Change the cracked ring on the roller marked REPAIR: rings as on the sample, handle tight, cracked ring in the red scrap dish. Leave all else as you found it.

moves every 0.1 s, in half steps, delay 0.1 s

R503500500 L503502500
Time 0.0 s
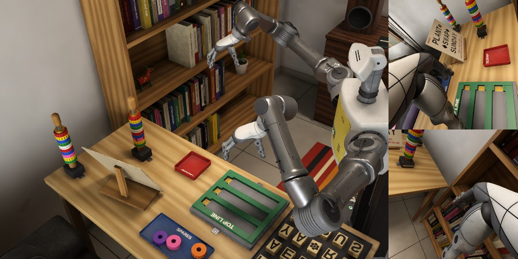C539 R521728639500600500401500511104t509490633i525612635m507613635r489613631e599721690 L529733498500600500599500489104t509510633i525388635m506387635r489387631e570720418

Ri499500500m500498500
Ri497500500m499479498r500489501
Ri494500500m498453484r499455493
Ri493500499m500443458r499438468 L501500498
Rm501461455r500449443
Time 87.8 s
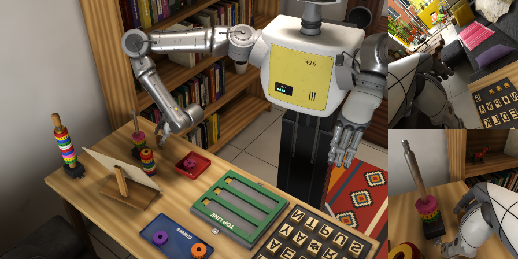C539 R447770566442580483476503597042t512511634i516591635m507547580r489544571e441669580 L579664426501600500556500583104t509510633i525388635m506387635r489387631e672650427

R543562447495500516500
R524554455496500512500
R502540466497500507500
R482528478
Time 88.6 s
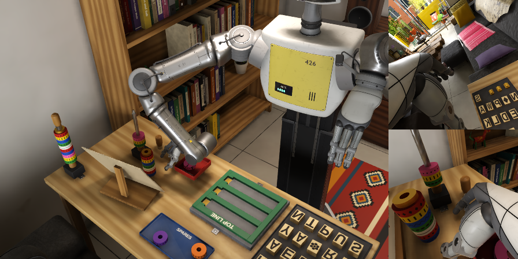C539 R451787551432571481476504597042t512511634i516591635m507547580r489544572e446691559 L579664426500600500556500583104t509510633i525388635m506387635r489387631e672650427

hold
hold
R485508496
R466516491
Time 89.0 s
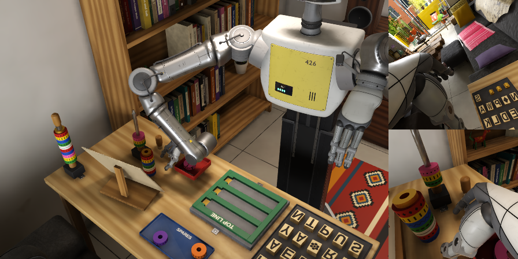C539 R451787551432571481476504597042t512511634i516591635m507547580r489544572e446691559 L579664426500600500556500583104t509510633i525388635m506387635r489387631e672650427

R450522486
R441524484
R450520486
R466514491
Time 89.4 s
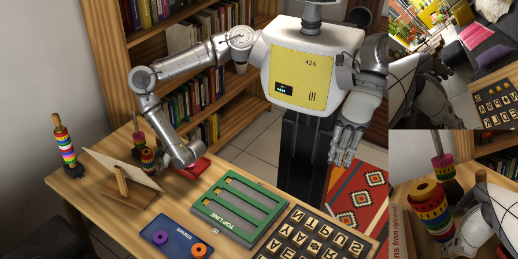C539 R440792548432571481476504597042t512511634i516591635m507547580r489544572e445690561 L579664426500600500556500583104t509510633i525388635m506387635r489387631e672650427

R485506496
hold
R504500501
hold
Ri500498500
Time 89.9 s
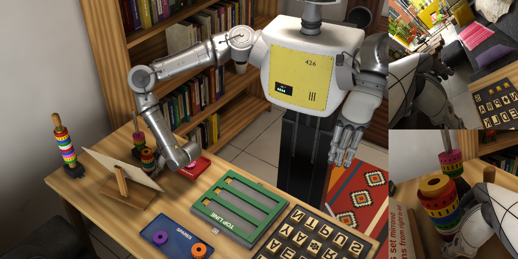C539 R436794546432571481476504597042t512511634i516591635m507547580r489544572e445689561 L579664426500600500556500583104t509510633i525388635m506387635r489387631e672650427

R503500503500498500500t501504500i501495500
Rt501507500i500492500
Rt501509500i500490500
R503500500t501508500i500489500
R503500500500502500500t501507500i500495500
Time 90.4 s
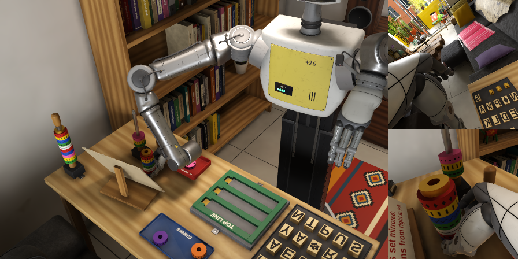C539 R436794546432571480475504597031t513517634i516582635m507547580r489544572e445689561 L579664426500600500556500583104t509510633i525388635m506387635r489387631e672650427

Rt500501500i501495499
Rt500511498i502484496m500500498r500500497
Rt501522495i503474493m500500496
Rt502526494i504473492r500500497
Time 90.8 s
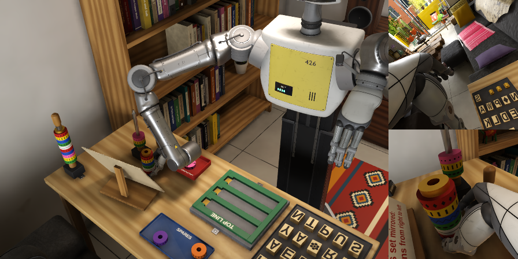C539 R435794546432571480476504597028t513519634i516579635m507547579r489544571e445689561 L579664426500600500556500583104t509510633i525388635m506387635r489387631e672650427

Rt502529493i504471492m500500497r500500497
R504500501t502529493m500500497r500500497
Rt502529493m500500497r500500497
R504498501t502529493m500500497r500501497
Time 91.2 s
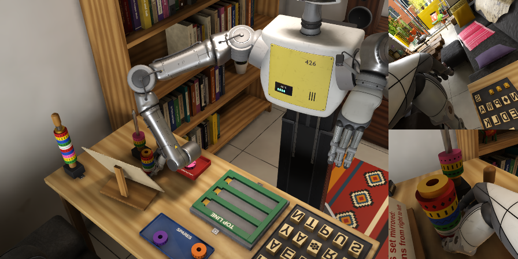C539 R435794546432571480476504597027t513519634i517577635m507547575r489544567e445689561 L579664426500600500556500583104t509510633i525388635m506387635r489387631e672650427

R504486501t502529493m500500497r500501497
R502472501t502529493m500500497r500501497e497476495
R502454501t502529493m500500497r500501497
R500436500t503529492m500501498
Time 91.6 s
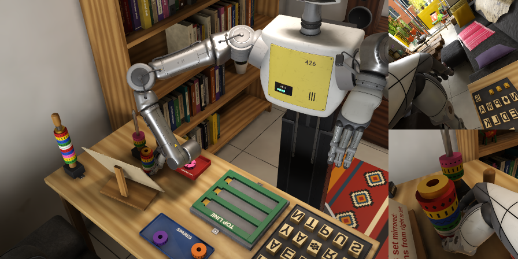C539 R435791546433571481476504597027t513519634i517577635m507547571r489545562e444687562 L579664426500600500556500583104t509510633i525388635m506387635r489387631e672650427

R494422501t503529492m500501498r500501499
R489414501t503529493m500501499
R484410500t503529493
R484408500500500503500t503529493
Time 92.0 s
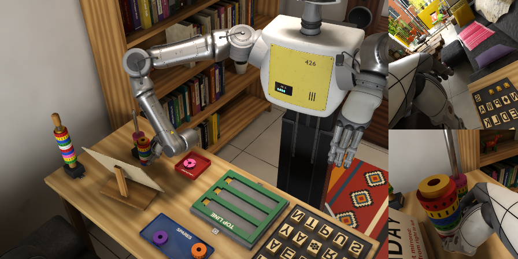C539 R434775546433571480476504597027t513519634i517577636m507548568r489546560e442674567 L579664426500600500556500583104t509510633i525388635m506387635r489387631e672650427

R484408500t503529493
R483410502t503529493
R484410507t503529493
R483410515t503529493e511438550
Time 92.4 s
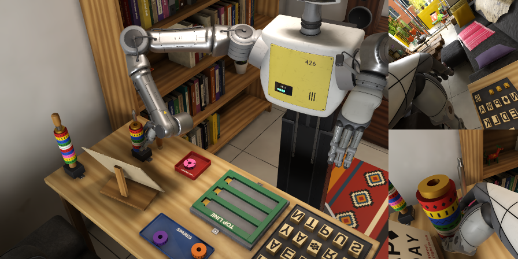C539 R429755546432571480476504597027t513519634i517577636m507548568r489546560e442658577 L579664426500600500556500583104t509510633i525388635m506387635r489387631e672650427

R486414527t503529493
R489418540t503529493
R492426555t503529493
R494436565t503529493
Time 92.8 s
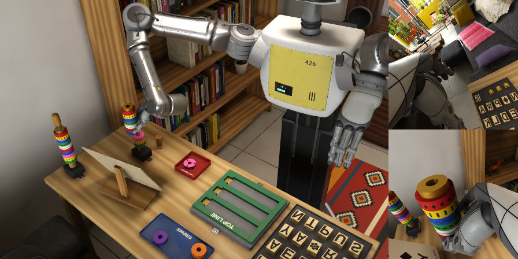C539 R426736552433571480476504597027t513519634i517577636m507548568r489546560e446645594 L579664426500600500556500583104t509510633i525388635m506387635r489387631e672650427

R500452574t503529493
R504466575t503529493
R504482562t503529493
R505496545t503529493
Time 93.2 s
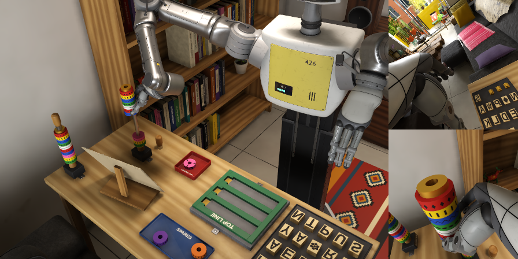C539 R424726565433571480476504597027t513519634i517577636m507548568r489546560e455642619 L579664427500600500556500583104t509510633i525388635m506387635r489387631e672650427

R506510528t503529493
R504518514t503529493
R503514505t504529493
Rt504529493
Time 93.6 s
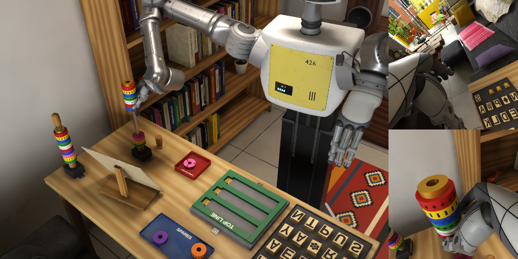C539 R425726573432571480476504597027t513519634i517577636m507548568r489546560e458642626 L579663427500600500556500583104t509510633i525388635m506387635r489387631e672650427

Rt504529493
R506498502t504529493
Rt504529493
Rt504529493
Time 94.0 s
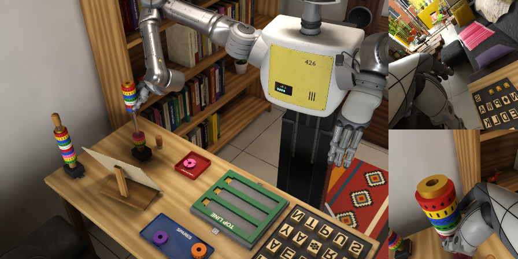C539 R425727574432571480476504597027t513519634i517577636m507548568r489546560e458643626 L579664426500600500556500583104t509510633i525388635m506387635r489387631e672650427

R504506501t504529493
R504514501t504529493
R504520501t504529493
R506524502
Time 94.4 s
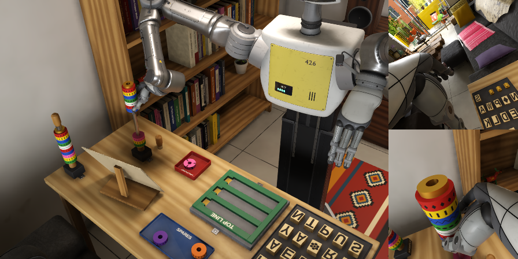C539 R425729574432571480476504597027t513519634i517577636m507548568r489546560e457643624 L579664426500600500556500583104t509510633i525388635m506387635r489387631e672650427

R506524502
R504522501
R504530501
R504542501e473510445
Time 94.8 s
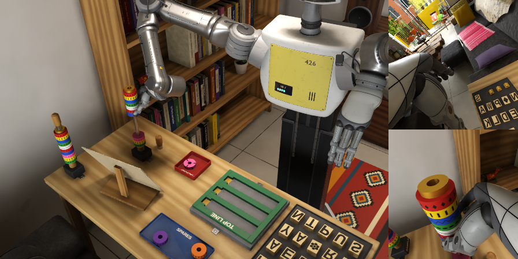C539 R425734574432571480476504597027t513519634i517577636m507548568r489546560e454644620 L579664426500600500556500583104t509510633i525388635m506387635r489387631e672650427

R503554503e469514437
R504560501
R503564503
R503564503
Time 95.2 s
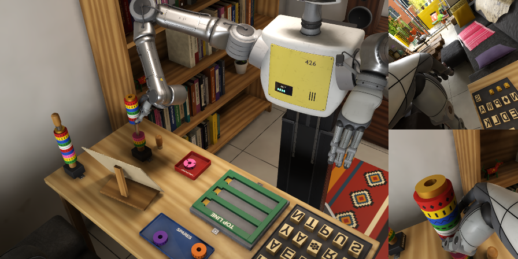C539 R425745574432570480476504597027t513519634i517577636m507548568r489546560e449647609 L579664426500600500556500583104t509510633i525388635m506387635r489387631e672650427

R504560501
R504554501
R503544503
R505528504
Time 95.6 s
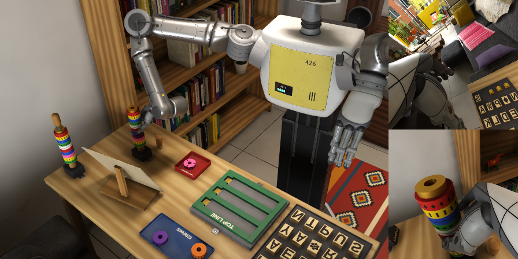C539 R425759574432570480476504597027t513519634i517577636m507548568r489546560e444655599 L579664426500600500556500583104t509510633i525388635m506387635r489387631e672650427

R506516502
R504506501
hold
hold
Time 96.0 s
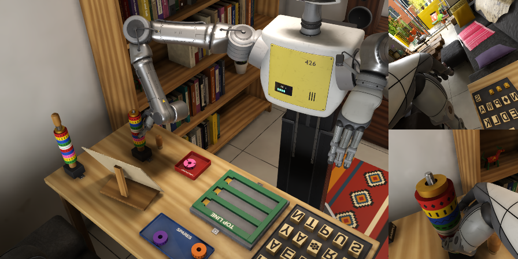C539 R425763574432570480476504597027t513519634i517577636m507548568r489546560e443658596 L579664426500600500556500583104t509510633i525388635m506387635r489387631e672650427

R503500503500498500500t504522495i502479494
Rt501508499i500493499
R504500501500498500500t500499500i501500500
R506500502i501501500
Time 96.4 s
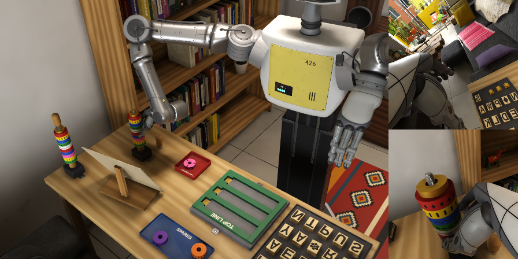C539 R425763574432571480475504597028t513518634i516577636m507548568r489546560e444658597 L579664426500600500556500583104t509510633i525388635m506387635r489387631e672650427

R519492505e498498486
R534484509500502500500t500499500i500501500
R542476511t500498500i500502500
R547474515501502498500t499495500i499507500m500499504r500499503
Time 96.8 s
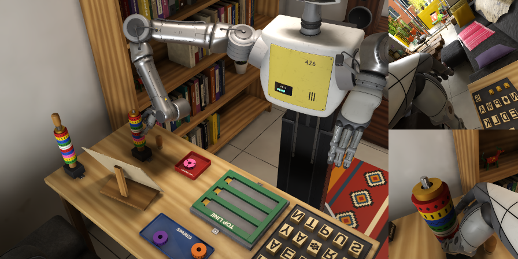C539 R428761575432571479475504597031t513517634i517580636m507548568r489546560e444657597 L579664426500600500556500583104t509510633i525388635m506387635r489387631e672650427

R549478516504498495500i499508500m500499507r500499506
R543482517506494489500t500499500m500498508r500499506
R530494514509490482500m500500507r500499506
R516506513514486476500m500500505r500499505
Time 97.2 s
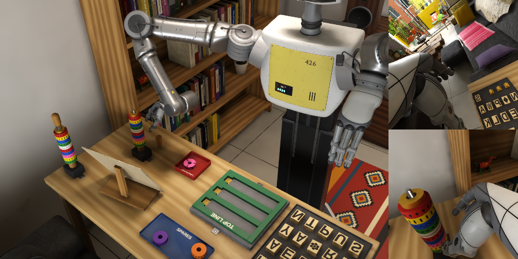C539 R438756578436574480474503596038t512513634i516587636m507547575r489545566e445655600 L579664426500600500556500583104t509510633i525388635m506387635r489387631e672650427

R507510511517484473500m500501503e513482538
R505510509517484470500e516486541
R505512509515484468500e515488530
R505514509514482470500e511488524
